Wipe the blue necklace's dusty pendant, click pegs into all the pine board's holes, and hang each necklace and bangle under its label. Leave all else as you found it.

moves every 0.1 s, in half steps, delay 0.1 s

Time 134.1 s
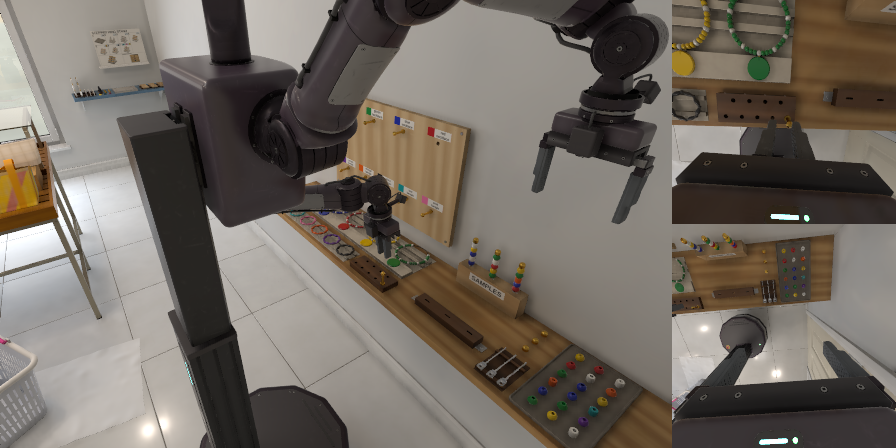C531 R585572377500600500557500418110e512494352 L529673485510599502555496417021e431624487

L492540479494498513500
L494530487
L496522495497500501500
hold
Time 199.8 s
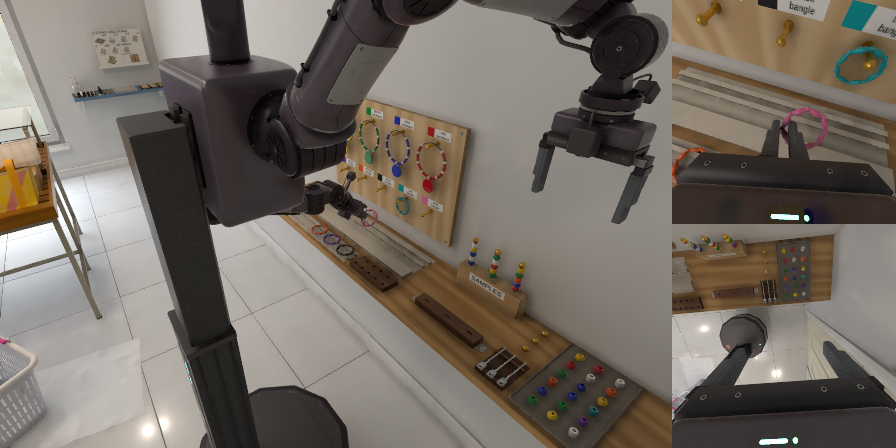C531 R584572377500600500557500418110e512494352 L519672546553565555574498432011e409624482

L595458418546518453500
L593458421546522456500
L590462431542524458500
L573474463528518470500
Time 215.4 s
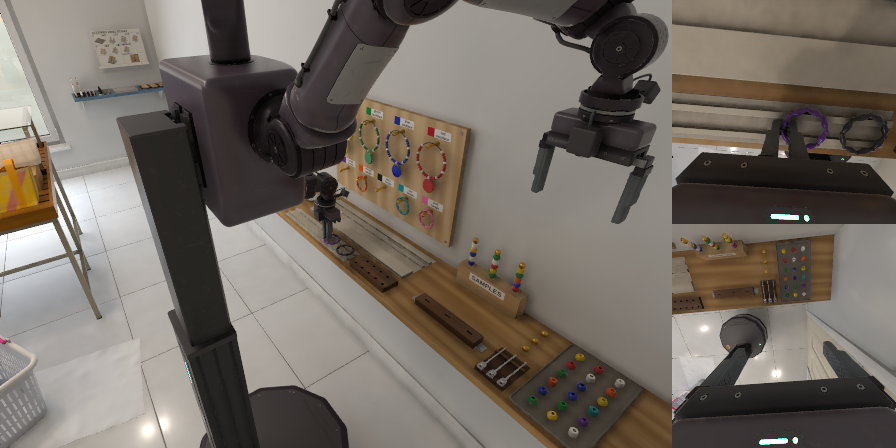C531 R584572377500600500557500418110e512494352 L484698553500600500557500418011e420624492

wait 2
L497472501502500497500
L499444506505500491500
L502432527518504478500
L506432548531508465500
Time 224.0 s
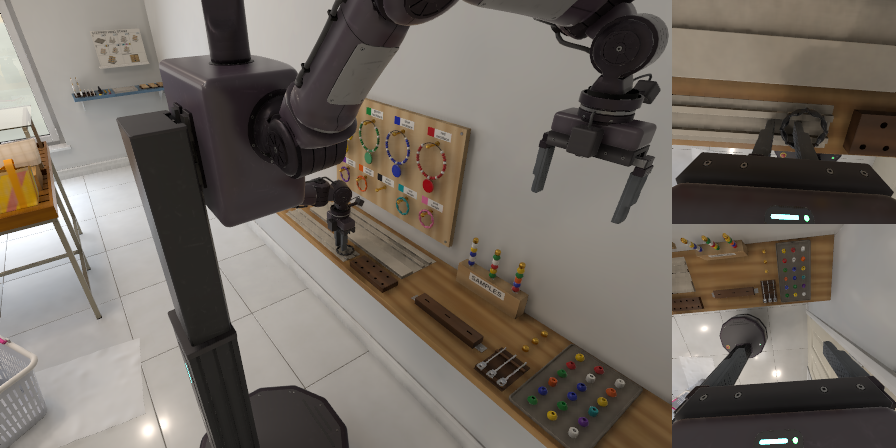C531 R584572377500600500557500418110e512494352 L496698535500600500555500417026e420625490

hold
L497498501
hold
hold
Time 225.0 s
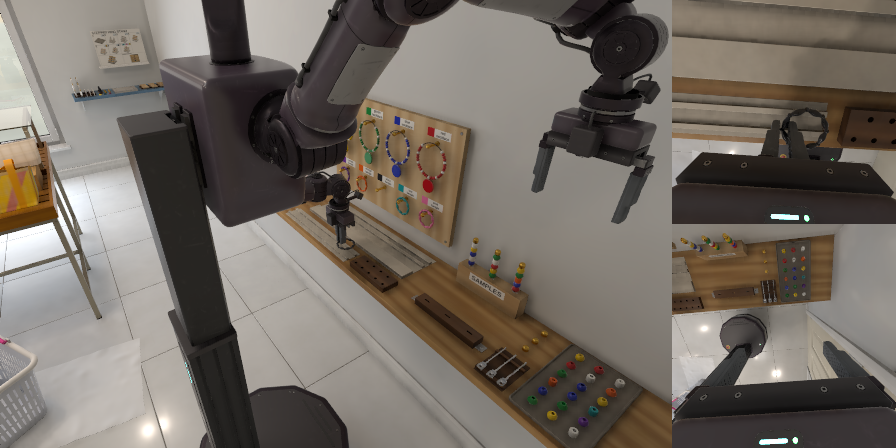C531 R585572377500600500557500418110e512494352 L497690536506600503555500416011e419625488

L526446535523504451500
L529464544525504448500
L530472547525504448500
L531470545524502449500
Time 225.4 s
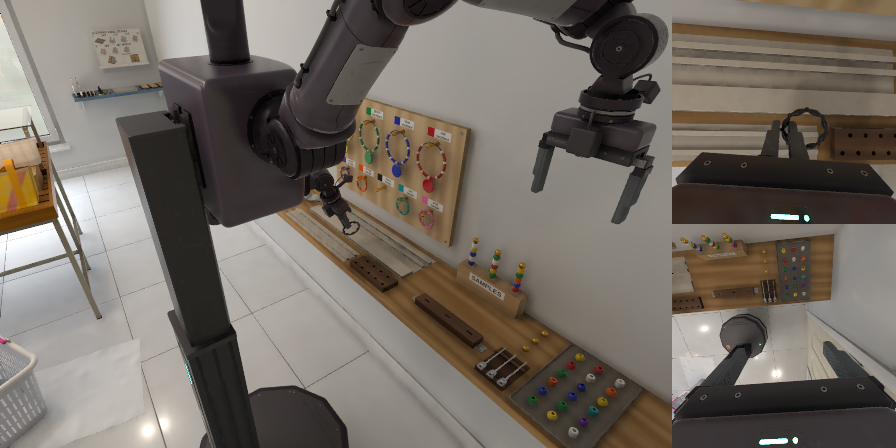C531 R584572377500600500557500418110e512494352 L503679544542589520551495414011e408624482

L528468546526500450500
L525468544526498450500
L521466541528496451500
L520464543531494453500
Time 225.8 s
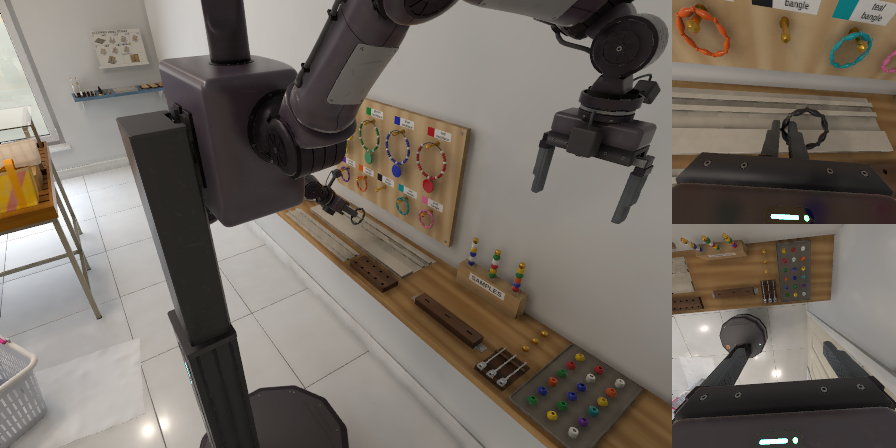C531 R584572377500600500557500418110e513494352 L510672554570562535549493413011e402623480

L519462542532492456500
L517460541534490457500
L520462543535488458500
L523464543533488462500
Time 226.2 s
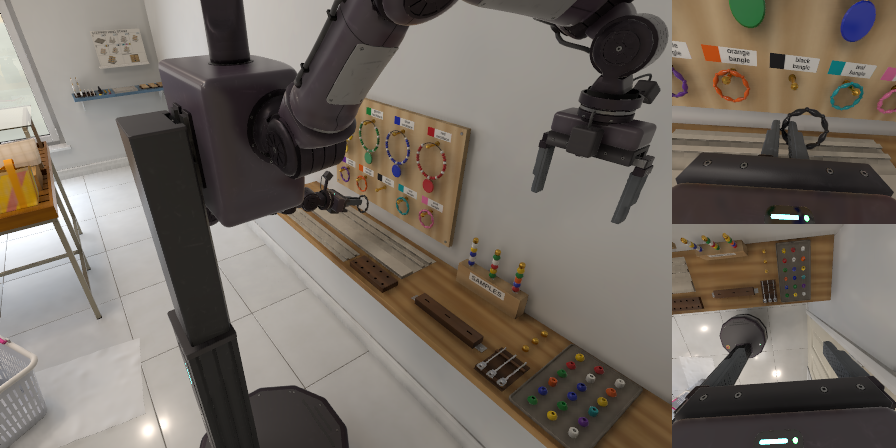C531 R584572377500600500557500418110e513494352 L514664563582525551553498415011e404623478

L528474538521492473500
L530486531510498487500
L517492518503500495500
L503496507
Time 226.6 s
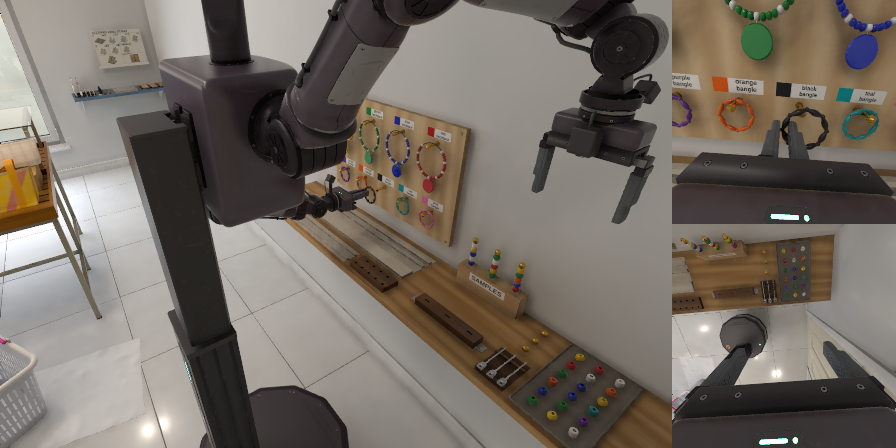C531 R585572377500600500557500418110e512494352 L521660571582504557557500418011e412625483

hold
L497498498
hold
hold
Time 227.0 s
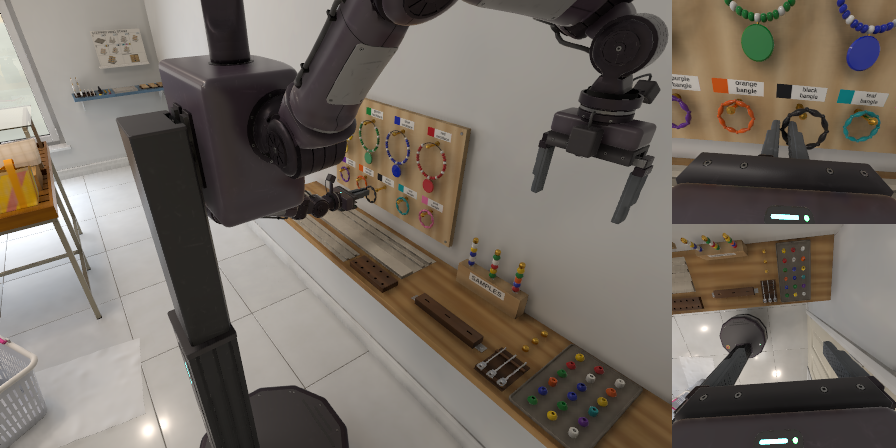C531 R584572377500600500557500418110e512494352 L521660571582504557557500418011e413625484

L513500513
L529500522
L535498527
L535502527
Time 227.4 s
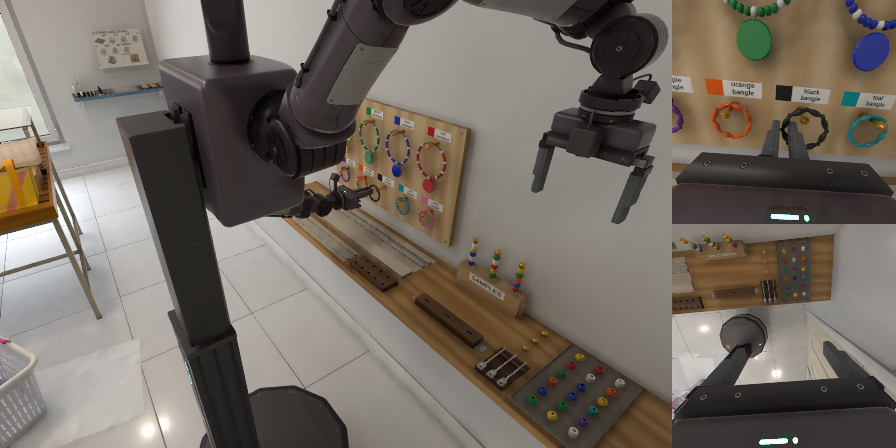C531 R584572377500600500557500418110e512494352 L526660574582503557557500418011e416625486

L525510520
L512518512500500500515
L502514504
hold
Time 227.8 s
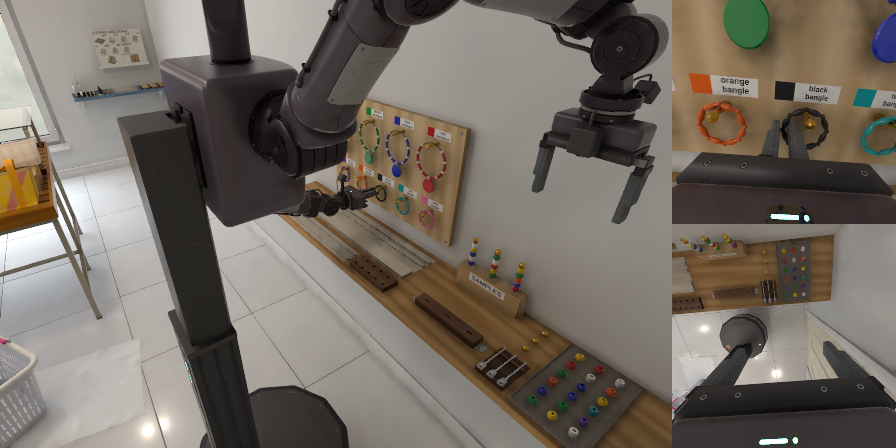C531 R585572377500600500557500418110e512494352 L531663578582504557557500418011e423625492

hold
hold
hold
hold
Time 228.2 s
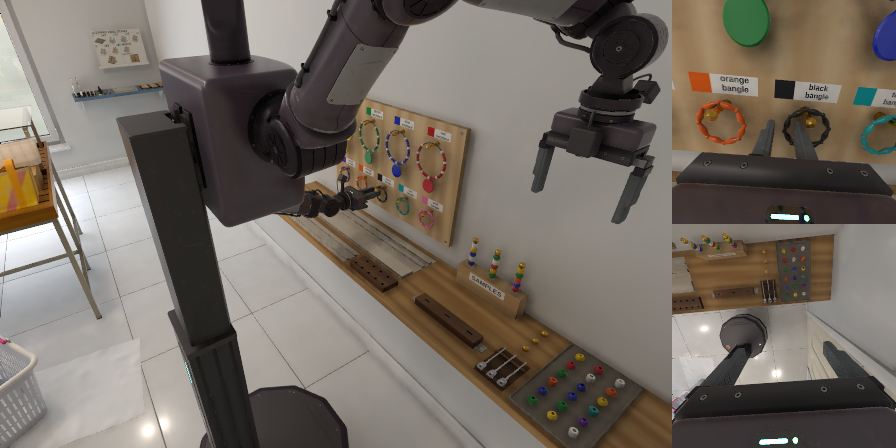C531 R584572377500600500557500418110e512494352 L531663578582504557557500418026e423624492

hold
L497498501
hold
hold
L474498484
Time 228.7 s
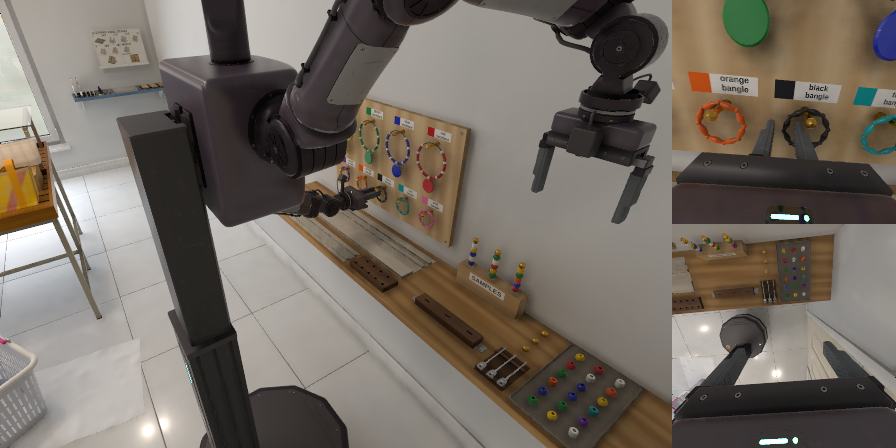C531 R584572377500600500557500418110e512494352 L531663578582504557557500418026e423624492

L450496467500500500540
L427486450500500500540
L415470443500500500540
L416452441502500501540
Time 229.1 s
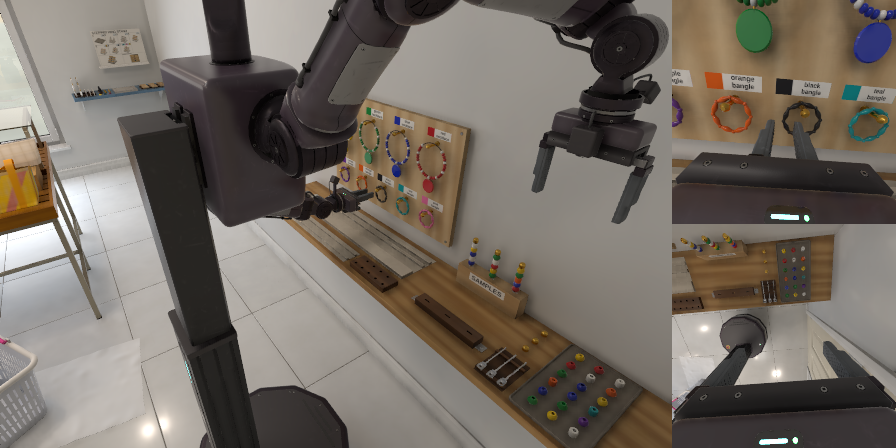C531 R585572377500600500557500418110e512494352 L522662571582504557557500418026e414625484

L424438444503500499540
L430434450499500497533e436470432
L437438457498500499500
L451450465
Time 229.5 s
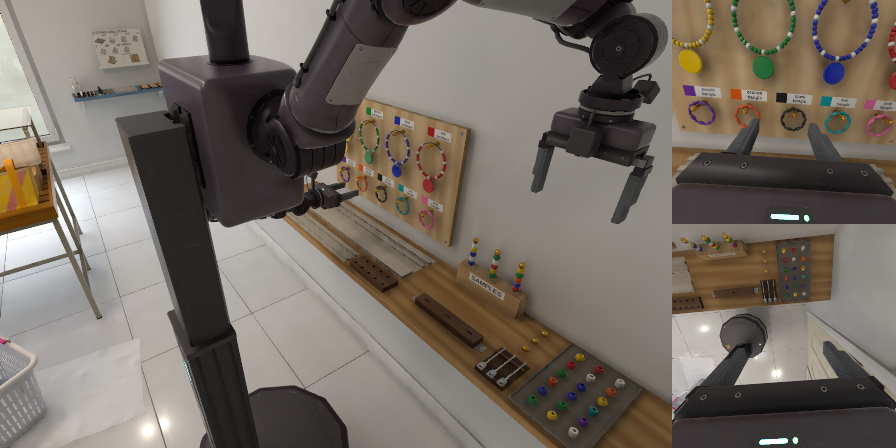C531 R584572377500600500557500418110e513494352 L504649558582504557557500418076e396619469

L465466476498500499500
L481482488
hold
hold
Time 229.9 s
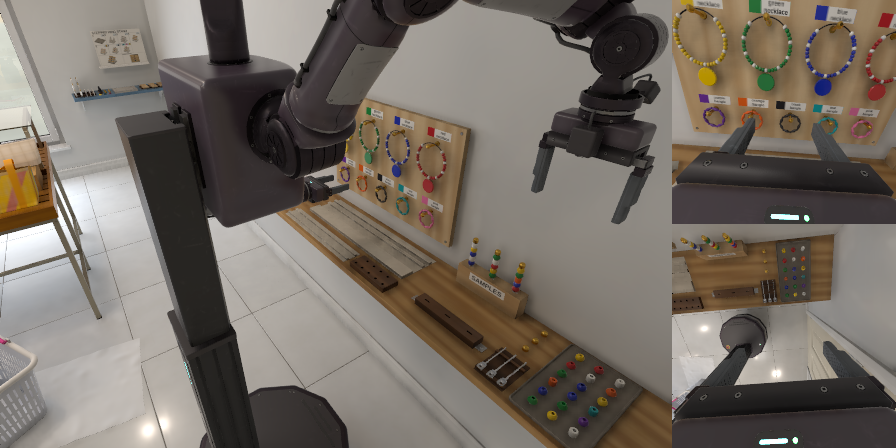C531 R584572377500600500557500418110e513494352 L497641553582505557557500418081e389614461

hold
hold
hold
hold
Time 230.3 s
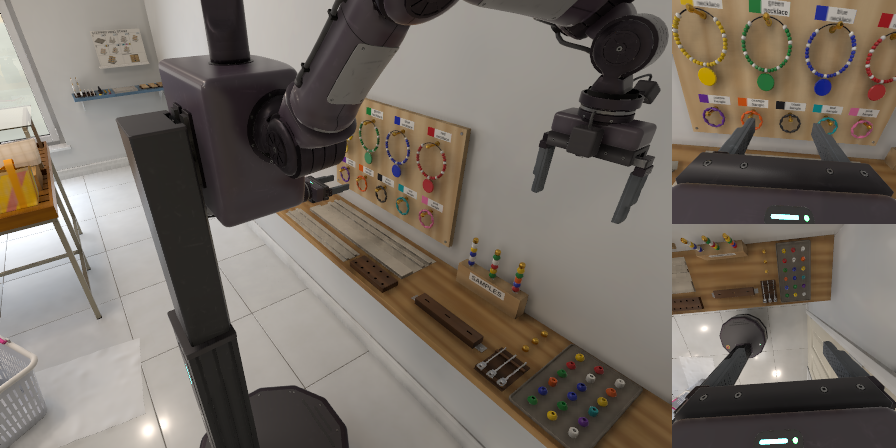C531 R585572377500600500557500418110e513494352 L497641553582505557557500418081e389614461

hold
hold
hold
hold
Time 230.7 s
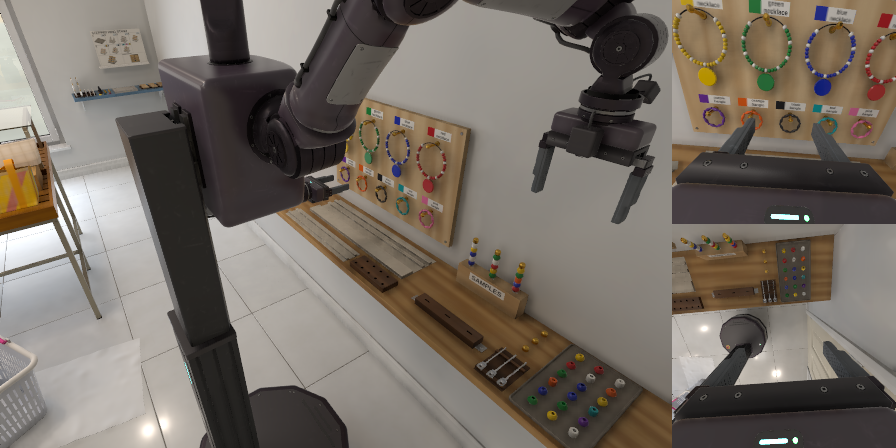C531 R584572377500600500557500418110e513494352 L497641553582505557557500418081e389614461

hold
hold
hold
hold
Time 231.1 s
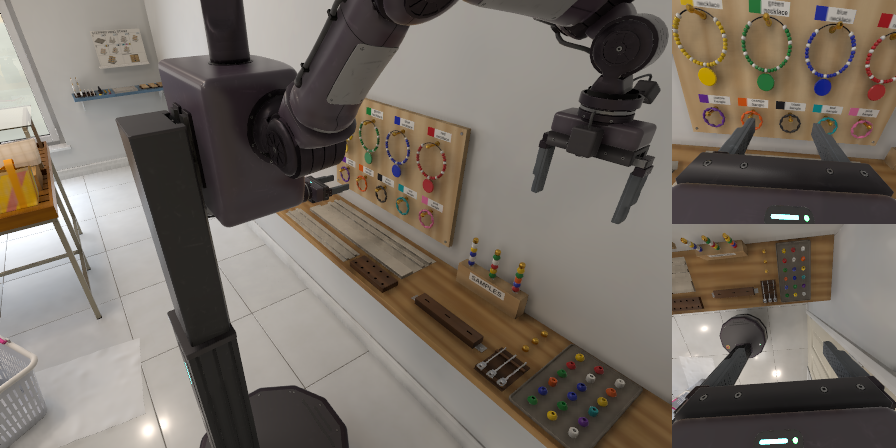C531 R584572377500600500557500418110e513494352 L497641553582505557557500418081e389614461

done
